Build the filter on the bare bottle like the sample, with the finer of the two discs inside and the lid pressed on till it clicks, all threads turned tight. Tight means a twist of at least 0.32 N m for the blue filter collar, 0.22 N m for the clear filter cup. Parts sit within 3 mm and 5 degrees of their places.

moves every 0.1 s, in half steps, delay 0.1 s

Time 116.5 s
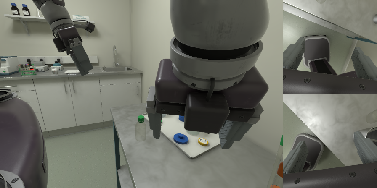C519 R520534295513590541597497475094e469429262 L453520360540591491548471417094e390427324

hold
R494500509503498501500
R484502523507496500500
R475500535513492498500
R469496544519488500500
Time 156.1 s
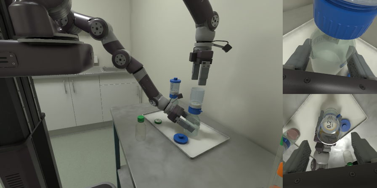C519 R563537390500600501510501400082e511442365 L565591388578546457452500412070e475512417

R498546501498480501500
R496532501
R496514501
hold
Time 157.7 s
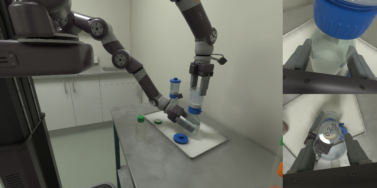C519 R564546390501600500523500403058e513447366 L565591388578545457452500412070e475512417

hold
R497498499500508500500
R497500499500546500500
R497502499500588500500
R497502499500606500500
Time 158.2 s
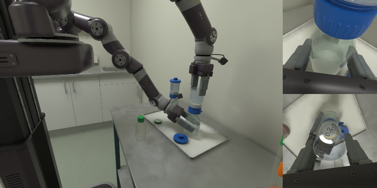C519 R564546389501600500498500400058e513448366 L565591388578545457452500412070e475512417

R497502499500608500500
R497502499500608500500
R497502499500610500500
R498502501500608500500
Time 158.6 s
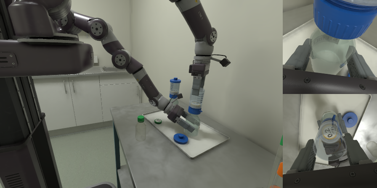C519 R564546389500600499425500434058e513448366 L565591388578545457452500412070e475512417

R498504501500608500500
R497502499500608500500
R497502499502608499500
R497502499501608497500
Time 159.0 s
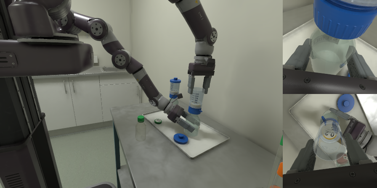C519 R563546389499600499401500511058e513448366 L565591388578545457452500412070e475512417

R497502499499608498500
R498502501500608500500
R499502498500608500500
R497502499501608497500
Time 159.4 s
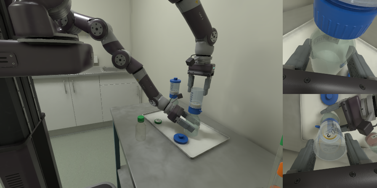C519 R563546390499600499441500581058e513449366 L565591388578545457452500412070e475512417

R497502499499608498500
R497502499500608500500
R497502499500608500500
R497502499500608500500
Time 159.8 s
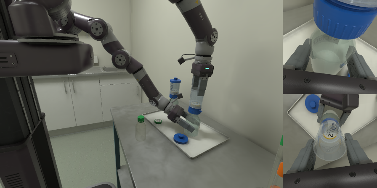C519 R563547390499600500520500598058e513449366 L565591388578545457452500412070e475512417

R497502499500608500500
R497502499500608500500
R497502499500610500500
R497502499500608500500
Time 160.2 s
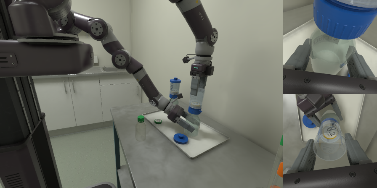C519 R564547390499600500586501551058e513448366 L565591388578545457452500412070e475512417

R497502499500608500500
R497502499500610500500
R497502499500608500500
R497502499500608500500
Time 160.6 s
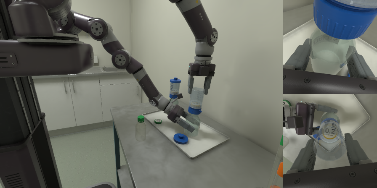C519 R564547390500600501595501470058e513448366 L565591388578545457452500412070e475512417

R497502499499602498500
R497502499499562498500
R497502499500520500500
hold
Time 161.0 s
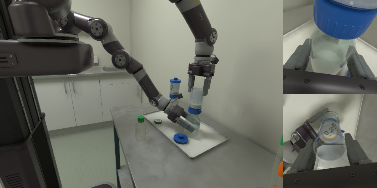C519 R564547390500600500563500423058e513448366 L565591388578545457452500412070e475512417

hold
R497498499
hold
hold
hold
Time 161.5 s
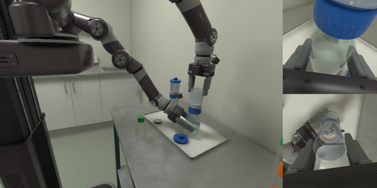C519 R564547390500600500563500422058e513448366 L565591388578545457452500412070e475512417

R497498499500500500515
hold
hold
hold
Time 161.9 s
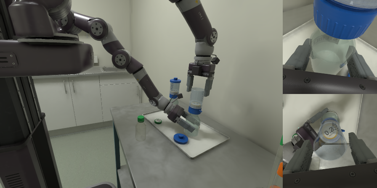C519 R564547390500600500563500422073e513448366 L565591388578546457452500412070e475512417

R498498501500482500500
R498498501500436500500
R497498499500400500500
R497498499500388500500
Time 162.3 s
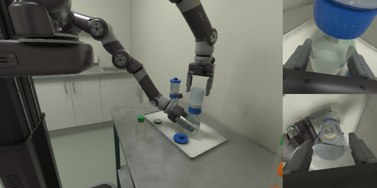C519 R564547390500600500590501456073e513448366 L565591388578545457452500412070e475512417

R497498499500386500500
R497498499500386500500
R497498499500386500500
R497500499500388500500
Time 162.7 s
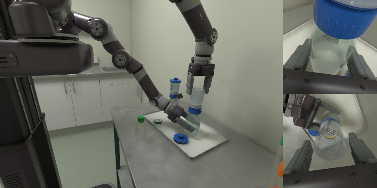C519 R563547390499600500591500541073e513448366 L565591388578545457452500412070e475512417

R497500499500388500500
R499498498500388500500
R499498498498386501500
R497498499498386501500
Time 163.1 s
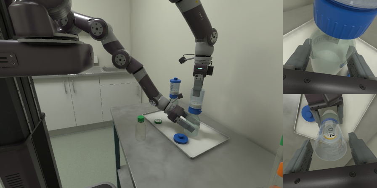C519 R563547389499600500527500596073e513449366 L565591388578545457452500412070e475512417

R498498501500386500500
R498496501500386500500
R497498499498386501500
R499498498498386501500
